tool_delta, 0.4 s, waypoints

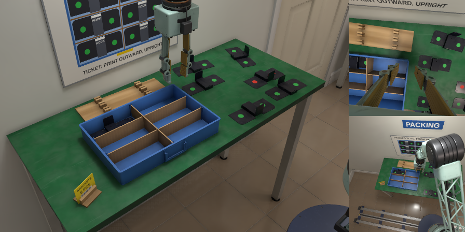R 1 638 1021, -1 100 -1, 81 1 58, 60. Camera 758, 0 63 77, 100 1 0

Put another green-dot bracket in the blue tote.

R516642525498500502500
